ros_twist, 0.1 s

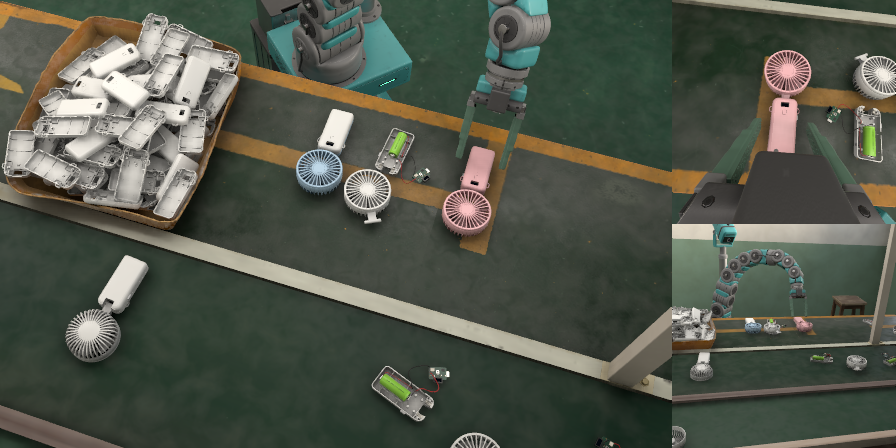R 607 28 801, 40 -40 -83, -71 -71 0, 66. Camera 1127 -519 1922, -41 20 -89, 46 89 -1

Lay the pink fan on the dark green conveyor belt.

twist: {linear: {x: 0.000, y: 0.000, z: 0.000}, angular: {x: 0.00, y: 0.00, z: 0.00}}
gripper: {position: 0.066}
